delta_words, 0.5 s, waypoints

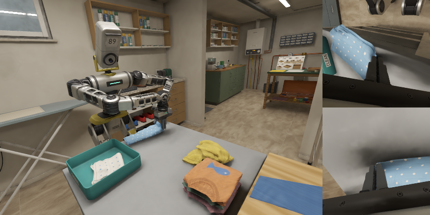R -15 422 870, -3 100 6, -76 1 -65, 4. L -70 424 962, -37 82 -44, 69 56 46, 3. Base. Camera 460, -2 31 95, 100 7 0

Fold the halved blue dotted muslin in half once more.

R right 25 up 4 near 21 tipaway 1 cw 9 tipright 4 open 1 L right 37 up 4 near 15 cw 6 tipright 5 close 3 B500500500
